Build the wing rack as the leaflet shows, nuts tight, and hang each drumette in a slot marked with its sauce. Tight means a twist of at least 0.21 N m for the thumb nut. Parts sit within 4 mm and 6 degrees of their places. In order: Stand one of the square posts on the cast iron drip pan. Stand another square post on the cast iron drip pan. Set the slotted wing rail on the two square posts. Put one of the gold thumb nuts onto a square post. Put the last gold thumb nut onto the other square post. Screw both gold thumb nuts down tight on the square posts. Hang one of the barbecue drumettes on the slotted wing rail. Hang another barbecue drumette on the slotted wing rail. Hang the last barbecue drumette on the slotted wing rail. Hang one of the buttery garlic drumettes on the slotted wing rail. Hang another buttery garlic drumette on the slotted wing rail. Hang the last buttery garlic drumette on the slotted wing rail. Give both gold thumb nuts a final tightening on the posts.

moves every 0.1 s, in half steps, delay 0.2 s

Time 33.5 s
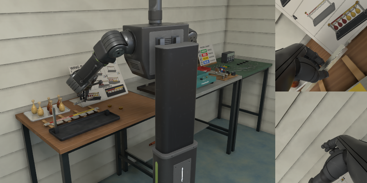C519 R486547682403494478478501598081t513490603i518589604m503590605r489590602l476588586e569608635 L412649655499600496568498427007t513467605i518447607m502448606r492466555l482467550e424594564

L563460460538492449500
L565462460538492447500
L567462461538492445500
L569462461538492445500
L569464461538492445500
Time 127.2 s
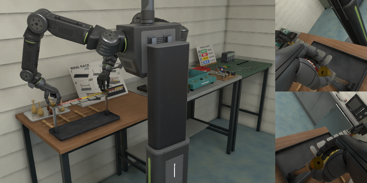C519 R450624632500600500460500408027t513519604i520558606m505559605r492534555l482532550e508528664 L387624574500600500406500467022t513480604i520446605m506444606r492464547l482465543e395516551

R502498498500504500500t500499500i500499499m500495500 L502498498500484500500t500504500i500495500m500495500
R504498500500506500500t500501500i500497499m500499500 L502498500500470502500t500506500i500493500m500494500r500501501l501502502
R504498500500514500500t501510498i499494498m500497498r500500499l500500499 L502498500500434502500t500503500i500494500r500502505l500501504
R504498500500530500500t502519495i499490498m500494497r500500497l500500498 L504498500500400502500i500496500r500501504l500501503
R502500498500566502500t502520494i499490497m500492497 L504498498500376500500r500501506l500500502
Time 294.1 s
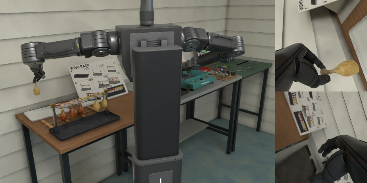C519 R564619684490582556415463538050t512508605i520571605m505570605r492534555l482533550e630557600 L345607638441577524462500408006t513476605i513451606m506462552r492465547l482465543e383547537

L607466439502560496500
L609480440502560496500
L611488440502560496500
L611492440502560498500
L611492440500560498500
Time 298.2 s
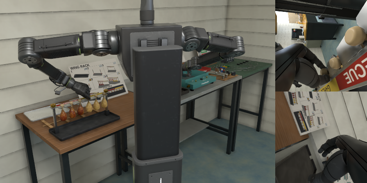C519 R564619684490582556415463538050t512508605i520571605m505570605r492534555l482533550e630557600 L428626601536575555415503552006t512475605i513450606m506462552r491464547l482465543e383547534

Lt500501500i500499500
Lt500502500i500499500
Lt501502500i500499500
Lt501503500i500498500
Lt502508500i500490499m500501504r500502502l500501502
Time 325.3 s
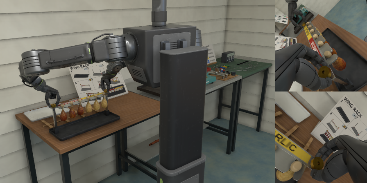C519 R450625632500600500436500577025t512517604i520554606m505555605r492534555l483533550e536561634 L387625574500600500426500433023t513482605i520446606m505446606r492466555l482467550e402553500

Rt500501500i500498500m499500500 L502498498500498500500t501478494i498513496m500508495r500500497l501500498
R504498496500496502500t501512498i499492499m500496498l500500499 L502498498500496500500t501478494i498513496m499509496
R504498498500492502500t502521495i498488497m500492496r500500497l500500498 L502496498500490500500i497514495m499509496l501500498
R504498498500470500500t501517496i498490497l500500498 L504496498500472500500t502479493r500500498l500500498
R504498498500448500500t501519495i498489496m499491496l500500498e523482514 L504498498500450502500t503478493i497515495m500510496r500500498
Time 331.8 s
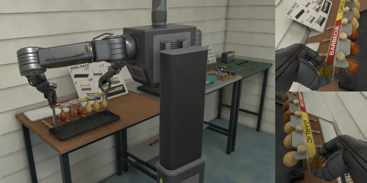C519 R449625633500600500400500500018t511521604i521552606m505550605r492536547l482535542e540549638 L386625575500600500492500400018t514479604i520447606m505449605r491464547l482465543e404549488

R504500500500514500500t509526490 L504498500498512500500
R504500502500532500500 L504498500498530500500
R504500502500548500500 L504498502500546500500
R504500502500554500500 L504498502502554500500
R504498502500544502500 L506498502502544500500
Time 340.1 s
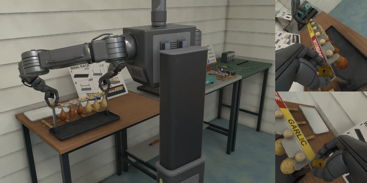C519 R449625631500600500410500544018t511521604i520549605m506555606r492536547l482535543e537548637 L386625575501600500430501428018t512479604i520447606m504450605r491464547l482465543e402553501

R504498502500510500500
Lt501475491m501504498
hold
hold
Rt498512496i499495497m498487494
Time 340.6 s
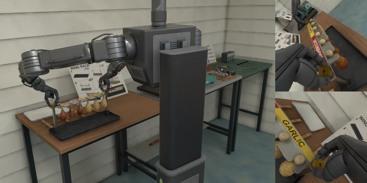C519 R448625631499600500413499550012t520526603i519548605m507553606r492536547l482535543e536549637 L386625575501600500430501428018t512479604i520447606m505450605r491464547l482465543e402553501

Rt497492503i501500500m499498499
R510498501500500500500t497487505i501502501m501504501
Rt497486505i500503501m501504501
R510500501500498500500t496485504i500503500m501504500
R508502503500496500500t496489502i500503500m500503500
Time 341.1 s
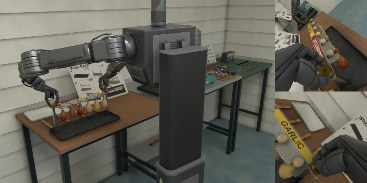C519 R448624631499600500414499551001t524536600i520547605m507553605r492536547l482535543e537549637 L386625575501600500430501428018t513479604i520447606m505449605r491464547l482465543e402553501

R508502505500492498500t494486502i500508500m500507500r500499501l500500501
R510502505500482498500t490478503i500513501m499509500r500498503l501498502
R512502505498454498500t488475503r500499505l500498504e506476504
R514504505498424498500t486472503m499503500l500499503e498460502 Le500498506
R510500503498414500500t489488501r500500502
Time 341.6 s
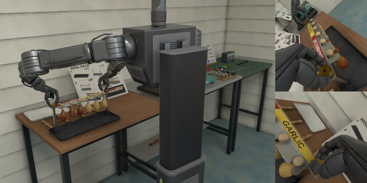C519 R449625632501600500408501539031t519518604i519561605m506563605r492534550l482533545e537547637 L386625575501600500430501428018t513479604i520447606m505449605r491464547l482465543e402553501

R500494502500420504500t497504500m499500500r500500502l500500501e500500500
R498494500502424504500t501510500l500500501e516562503
R500496500500416502500r500500502l500500501
R506498500498414502500l501500501
R506500498498438504500r500500502l501500503
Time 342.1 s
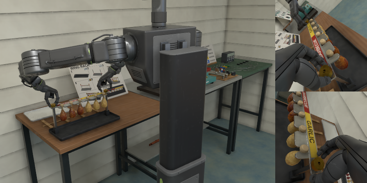C519 R449625632501600501401501483038t511512604i519563605m505564605r492534553l482533547e539551638 L386625575501600500430501428018t512479604i520447606m505449605r491464547l482465543e402553501

R504498496500468504500l500500501
Rl500500501
R504498498500498500500
hold
hold
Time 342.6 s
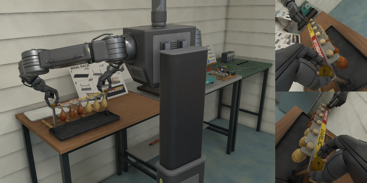C519 R449625632500600500413500451036t512515604i519563605m505564605r492534555l482533549e539558636 L386625575501600500430501428018t512479604i520447606m505449605r491464547l482465543e402553501

L506498500500514502500
L506498502500528502500
L506498502500538502500
L506496502500538500500t500475491i498517493m499503499
L506496500500526500500
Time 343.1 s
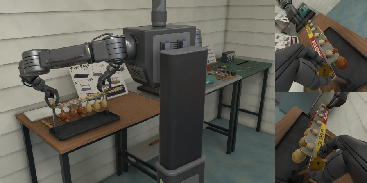C519 R449625632500600500413500451036t512515604i519563605m505564605r492534555l482533550e539558636 L386625575500600500424500436018t514479604i520447606m505450604r491464547l482465543e402553504

L506498500500514500500m500501500
hold
hold
Lt495474491i496517494
Lt496480494i497513496
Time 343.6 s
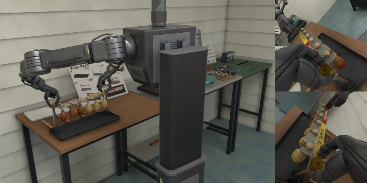C519 R449625632500600500413500451036t512515604i519563605m505564605r492534555l482533550e539558636 L387625575500600501415500447018t516480604i521447606m505451605r491464547l482465543e402554507

L504496500t499493499i500505499
L504496500498500500500t500501500i501500500m500499500
Lt500501500i501499500m500498500
L504496498500496500500t499501500i500498500m500497500
L504496494500492502500t499501499i500497499m500497500
L505496492500484502500t499504499i500493499m500493500r500501501l500501501
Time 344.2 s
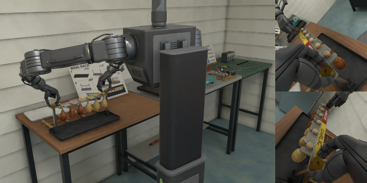C519 R449625632500600500413500451036t512515604i519563605m505564605r492534555l482533550e539558636 L387625576500600500416500446023t517483605i521445606m505449605r491464547l482465543e402554507

L505498492500458500500t498506500i499491500m500489501r500502503
L502498494500430500500t497503500r500501505l501502504
L502498496502414500500t497499500i499497500l500501503
L502498496502408500500r500500502l501501505e506478438
L502498498502406500500r500500502
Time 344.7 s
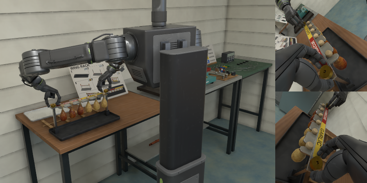C519 R449625632500600500413500451036t512515604i519563605m505564605r492534555l482533550e539558636 L387625574500600499441499419038t514487604i520436606m505437606r491466551l482467546e402552496

L502496500502404500500l501500503
L504496500502408500500r500500502
L504496500502414500500r500500502l500500501
L506496502504438500500
L504496502
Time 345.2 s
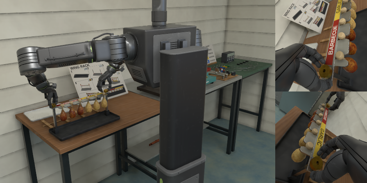C519 R449625632500600500413500451036t512515604i519563605m505564605r492534555l482533550e538558636 L386625574500600499503499400036t513485604i520436605m505437606r492466554l482467550e404547486

hold
hold
hold
hold
hold
hold
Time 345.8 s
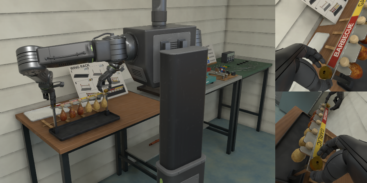C519 R449625632500600500413500451036t512515604i519563605m505564605r492534555l482533550e538558636 L386624574500600500523500403036t513485604i520436605m505437606r492466555l482467550e404547486

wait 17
R504498498502534500500 L506498498498520500500
R504500498502568500500 L506498496498540500500
R506498496500586500500 L506498496500552500500
R508498495498586502500e502454506 L506496498502552500500
R506498494498586502500e508502503 L504498498502554500500
R504498498498594502500 L504496500500558500500
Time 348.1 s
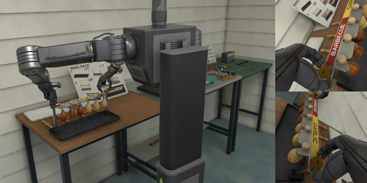C519 R450625632501600501400501494036t512515604i519563605m505564605r492534555l482533550e540548638 L387625574500600499496499400036t513485604i520436605m505437606r492466555l482467550e404548487

R500496502500586504500 L506496500500552500500
R500494504502556504500 L506496500502532500500
L504498500
hold
hold
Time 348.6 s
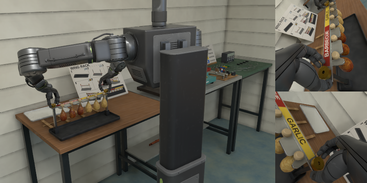C519 R449625632499600500410500544036t512515604i519563605m505564605r492534555l482533550e541554638 L387624574500600500465500406036t513485604i520436605m505437606r492466555l482467550e403550490

hold
Rt500505500i501495500m500495500 Lt500495501i500505500m500506500
hold
Ri500494500m500495500 Li500506500m500506500
Rt500504500i500494500m500494500 Lt500495500i500506500m500506500
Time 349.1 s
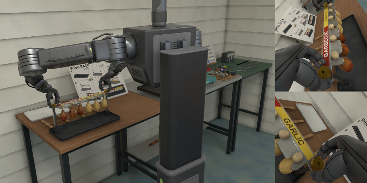C519 R450625632500600500411500545028t512518604i520558606m505560605r492534555l482533550e540554638 L387624574500600500465500406028t513481605i520440605m505442606r492466555l482467550e403550490

Rt500499500i500494500m500495500 Lt500494500i500506500m500506500
R504498498500498500500i500494500m500494500 Lt500499500i500506500m500503500
Ri500499500m500494500 Lt500499499i500506500m500500499
Rt501501500i499498499m500499499 L502498500500498500500t500491498i499503499m500504498
R504500498t501512498i499492497m500495497r500500499 Lt501479494i498507497m500510496r500500499l500500498
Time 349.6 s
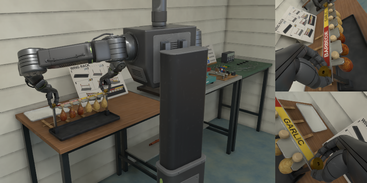C519 R450624632500600500410500544023t512518604i521554606m505553606r492534555l482533550e540554638 L387624574500600500465500406022t513481605i520447606m505445606r492466555l482467550e403550490

R504500498500498500500t502523494i498487496m500490495r500500497l500500498 L502498498500496500500t502474492i498510496m500512495r500500498
R504500498500496500500t503529489i497483493m499486493 Ll501500498
R504498498500492500500t503525492i497485495m499488495l501500498 L502498500500492502500t501476492r500500498l501499498e498492506
R504498498500474500500t502519494i498487496m500491496r500500498l501501498 L502498500498474502500r500500498
R504500498500452500500t502520494i498486495r500500498 L502498498498452502500r500500498l500500498
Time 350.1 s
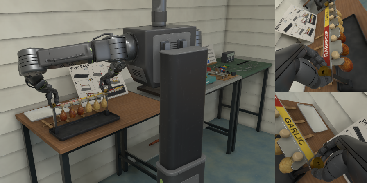C519 R450625632500600500409500542019t512521604i520553606m504552605r492534552l482533548e541554638 L387625574500600500468500405019t513478605i520447605m506446605r492466553l482467548e403549490

R504500496500438500500t502523492i498484494m500489495r500500498l500500498 L502498498500438500500t502475491i498511496m499513495r500500498l500500498
R504498496500434500500t500525490i497483493m500488494r500500498l500500498 L502498498502434500500t504473490i498512496m499515494r500500498
R502498496500438500500t498526490i496482493m500487494r500500498 L500498500502438500500t507470488i497512495m498517492r500500498l500500498
R502498498500442500500i496482493r500500498l500500498 L498498500502442500500t510469487i497512495m498518491r500500498
R502498498500446500500t495525491r499501498l500501499 L498498498500446500500t511469487r500499498l500499498
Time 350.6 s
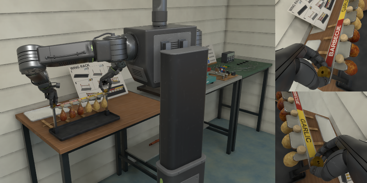C519 R450625632501600500400501496018t518523604i519554606m505552605r492534549l482534544e541550638 L387625574500600499514499401018t508478604i520449605m506445606r492466549l482466545e404547486

R504498496500452502500 L500498498500452502500t510469487m498518492
R504498496498468502500t491525490m499489495l500501499 L500498498500468502500
Rt488525490r500501499
R504498498500494500500 Li498514495m500515494r500499499
Rt487525489
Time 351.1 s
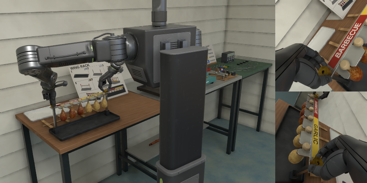C519 R449625632500600500404500471016t521523604i519553606m504550604r491535547l482535543e541555638 L387625574500600500540500408017t517478605i520447605m504448605r492465548l482465543e404547485

R504498498t486525489r500501500 L504498500t500469487
R504498498500494500500 L504498500500496500500
R504498500500466500500t486525489m501490495 L502498500500474500500
R504498500500434500500 L502498502500450500500t499470487i497515494
R502498502500412500500t491525490i498485494m501486494e448538468 L500498502500434500500
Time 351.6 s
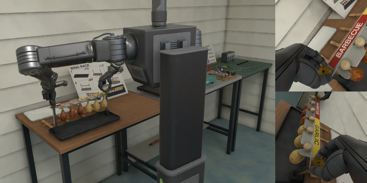C519 R449625632501600500408501460018t512522604i520551605m504553605r492536547l482535543e541556637 L387624574500600500548500412018t516477605i521447605m504447606r492464547l482465543e404547485

R502498502498410502500 L498498502500432502500m500516492
R502498502498438502500t500524491i498488495m500483492 L500498500500452502500
R502498500500468502500
Rt504525491i498490496
hold
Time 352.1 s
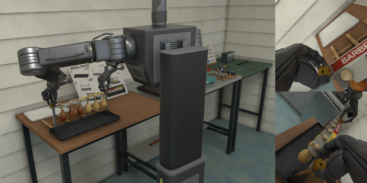C519 R449625632500600499437499422017t505522603i520549604m506554605r492536547l482535543e531562631 L386624574500600500576500435018t513477604i521448605m505445606r492464547l482465543e403549489

Rt505526491m498484493 L502498498
hold
Rt504520494i498492497m499488495
Rt501507499i500497499m501496499
Rt500499500i500501500m501500500
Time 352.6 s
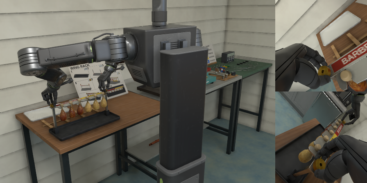C519 R449625632499600500438499421018t506521603i520549605m505554605r492536547l482535543e531562631 L386624574500600500576500435018t513477604i521447605m505445606r492464547l482465543e403549489

Ri500501500m501501500
Rt499499500i500502500m501502500
Rt499498500i500502500m500502500
Rt501495500i500507500m500505500r500499501l500500501
Rt504495501i500512500m499507500r500500503l501498502
Rt505497501i499513500r500499504l500498504
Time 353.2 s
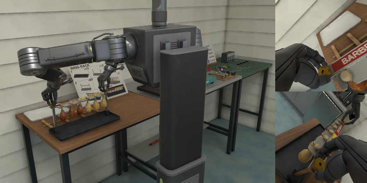C519 R449625632500600500438500422024t506518604i521553605m506558606r492536547l482535543e530562631 L386624574500600500576500435018t513477605i521448605m505445606r492464547l482465543e403549489

Rt504499501i499507500m500502500l500499503
Rt503500500i499501500r500498503
Ri500498500r500499504l500500501
Rr500499503l500500501
R504496498l500500501
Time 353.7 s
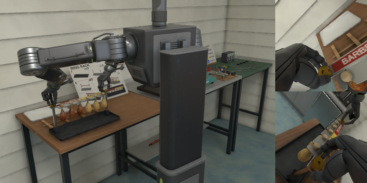C519 R449625632500600500438500422037t512515604i520565605m506564606r492534553l482533547e530562631 L386624574500600500576500435018t513477605i521448605m505446606r492464547l482465543e403549489

R504492498r500500501l500500501
R504476498r500500501l501500501
R502462496500502500500l501500501
R497460482500504500500l500500501
R489470461500508500500l500500502
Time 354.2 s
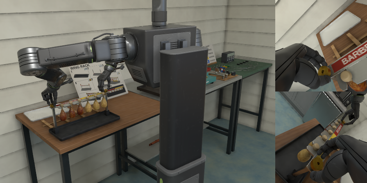C519 R449622632500600500438500422036t512515604i520564605m506563606r492534555l482533548e531560632 L386624574500600500576500435018t513477605i521448605m505446606r492464547l482465543e403549489

R475484430500512500500 Lt504470487m500518491
R463494405500518500500e480488493
R458500389500520500500e471486488
R456502385498522500500e465482483
R458504385498520502500e456484477 Le498496506
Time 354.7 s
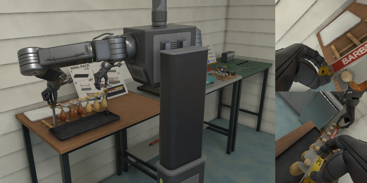C519 R444618619500600501431501428037t512515604i520564605m506563606r492534555l482533550e529557632 L386624574500600500576500435018t514478605i521448605m508446606r492464547l482465543e403549489

R461506393498520502500
R472518420500514502500
R485534451500510500500
R493542479
R498542496
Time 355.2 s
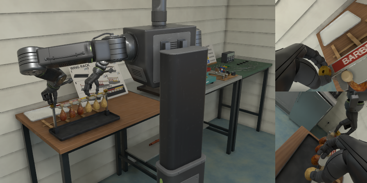C519 R434620596500600500421500438036t512515604i520564605m506563606r492534555l482533550e520555627 L386624574500600500576500435018t514478605i521448605m508446606r492464547l482465543e403549490

R498530504500500502500
R498516506
R498504506
R497500508 Lt504469488
R497498508
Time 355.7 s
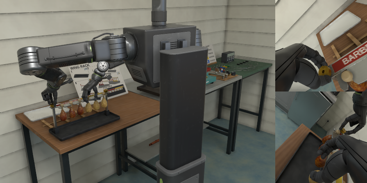C519 R433628596500600500421500439036t512515604i520564605m506563606r492534555l482533550e519560625 L386624574500600500576500435018t514478605i521448605m508446606r492464547l482465543e403549490

R497498508
R498498506
R498498506m499500499
R498498504
hold
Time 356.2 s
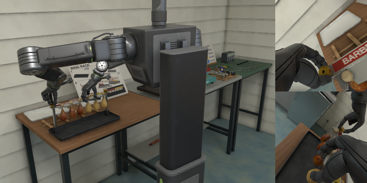C519 R432628597500600500421500439036t512515604i520564605m506563606r492534555l482533550e519561624 L386624574500600500576500435018t515478605i521448605m508446606r492464547l482465543e403549490

hold
Rm498501500
hold
Rm498502501
R500498504
R498500506
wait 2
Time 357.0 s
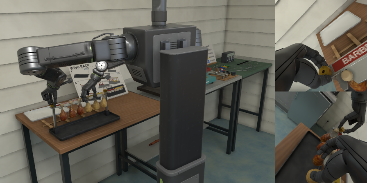C519 R431628597500600500421500439036t512515604i520564605m506563605r492534555l482533550e518561623 L386624574500600500576500435018t515477605i521447605m508446606r492464547l482465543e403549490

hold
R500498506m498503501 L506498498
R497498508 L506498496
Rm497503501
L506498496t504471487m496520490
hold
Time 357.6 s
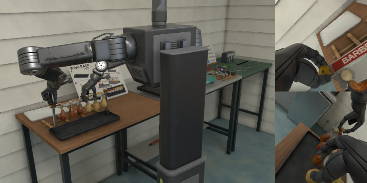C519 R431628598500600500421500438036t512515604i520564605m506563605r492534555l482533550e518561623 L386624574500600500576500435018t515476605i522446605m508444606r492464547l482465543e403549490

hold
Rm496503500
Lt503473488
hold
hold
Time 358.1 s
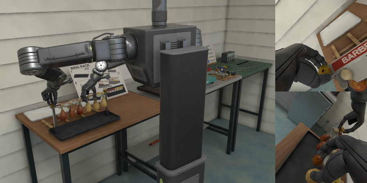C519 R431628598500600500421500438036t512515604i520564605m506563605r492534555l482533550e518561623 L386624574499600500576500435018t515475604i522446605m506444606r492464547l482465543e403549490

R498496506
Rm496504501
R498494506
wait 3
L506498496500474500500
L506498496500450500500
Rm496504501 L506498498500432500500
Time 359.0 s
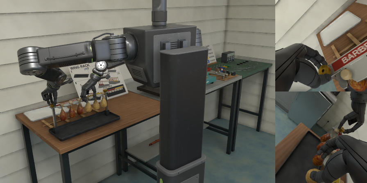C519 R431627598500600500421500438036t512515604i520564605m505563605r492534555l482533550e518561623 L386624574500600500581500441018t515475604i522446605m506444606r492464547l482465543e403549490

L506498498500432500500t502473489i496517494
L506498498500452500500
hold
hold
hold
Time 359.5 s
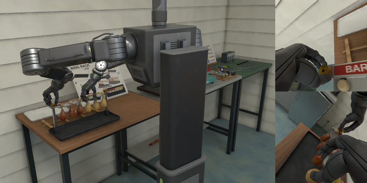C519 R431627598500600500421500438037t512515604i520564605m505564606r492534555l482533550e518561623 L386624574500600500597500474018t516475604i521445606m506444606r492464547l482465543e402551498

Rm496504500 L504498498
L502498502
R497498508 L502498504500498500500
L502498502t500473489m498520490
L502498500
L502498500
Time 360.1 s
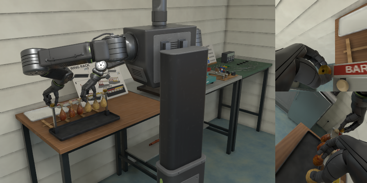C519 R431627598500600500421500438037t512515604i520564605m505564605r492534555l482533550e518561623 L386624575500600500597500475018t516476605i521446606m506445606r492464547l482465543e402551498

Rm497503500
hold
Rm497502500
hold
R502498502m498502500 L504498498t500474490i497516494m499518491
R504498500m498502501
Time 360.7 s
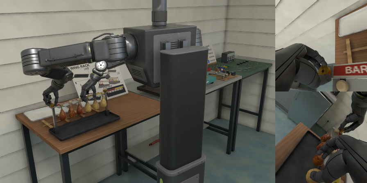C519 R431628598500600500421500438037t512515604i520564605m504564605r492534555l482533550e518561623 L386624575500600500597500475018t515476605i521446606m505445606r492464547l482465543e402551499

R506496498 L506498496t500475491i497515495m499518492
R506496496m499502501 L506498494
R506498494m499501500 L506498494
R508498495 L506498494i498514495m501515493
R509496493 Le500496506
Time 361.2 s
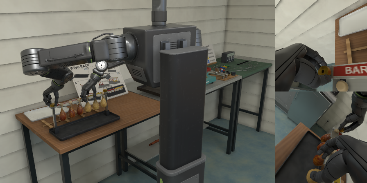C519 R431627597500600500421500439037t512515604i520564605m504565606r492534555l482533550e518561624 L386624575500600500597500475018t514477605i520447605m504446606r492464547l482465543e402551498

R511494491
R511486491
R513474491m500499500e503478510 Li498512495
R509458493m502499500e501468510
R510450503500498500500m502498500e505468512 Lt500473490
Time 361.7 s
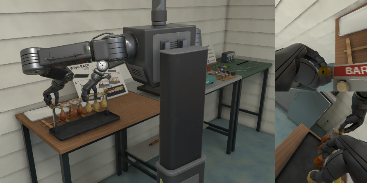C519 R433626596500600500421500439037t512515604i520564605m503565605r492534555l482533550e520558625 L386624574500600500597500475018t514478605i520448605m506446606r492464547l482465543e402551498

R521460538500490500500e521488518
R537476577500482500500e540506525
R549488604500478500500
R552494612498476500500
R552494612498476500500
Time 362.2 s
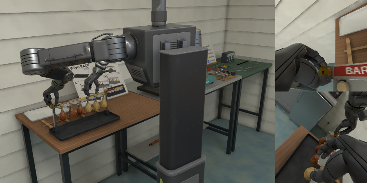C519 R437618604500600501425500434036t512515604i520564605m505563605r492534555l482533550e526555630 L386624574500600500597500475018t514478605i520448605m506446606r492464547l482465543e402551498

R550496608500476500500 L502498498500500500500
R546500591500478498500
R537506573502482498500e498502496
R525518544
R513530519
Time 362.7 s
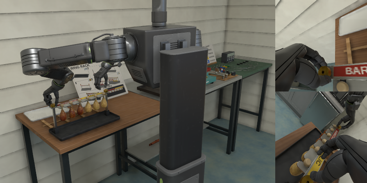C519 R448618628500600499438499421036t512515604i520564605m505563605r492534555l482533550e531559633 L386624574500600500597500475018t513478605i520448605m506446606r492464547l482465543e402551498

R506534502
R502528498
R502518498
hold
hold
